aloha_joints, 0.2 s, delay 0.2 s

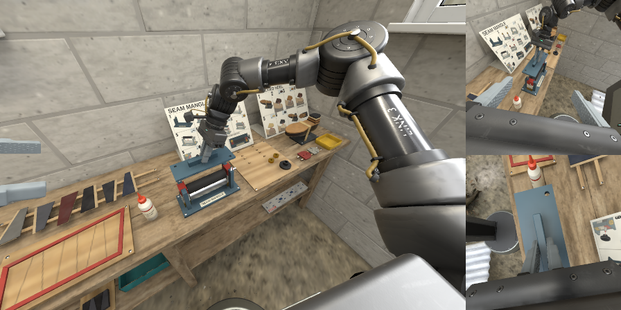R joints 118 16 -118 89 -45 38 -109, 557 -47 1016, -10 41 -91, 97 25 1, 14. L joints 168 73 -126 141 -34 23 -56, 375 212 1217, 42 -75 -51, -88 -47 -3, 110. Torso joints 672. Base. Head -17 40. Camera 131 -25 1377, 73 -22 -65, -29 -96 0
[2.926, 1.268, -2.206, 2.468, -0.590, 0.399, -0.973, 1.00, 2.063, 0.283, -2.058, 1.552, -0.779, 0.667, -1.910, 0.12, 0.672, 0.000, 0.000, 0.000, -0.297, 0.702]

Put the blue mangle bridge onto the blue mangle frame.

[2.931, 1.270, -2.205, 2.473, -0.593, 0.398, -0.969, 1.00, 2.024, 0.303, -2.050, 1.619, -0.761, 0.596, -1.888, 0.00, 0.672, 0.000, 0.000, 0.000, -0.299, 0.705]
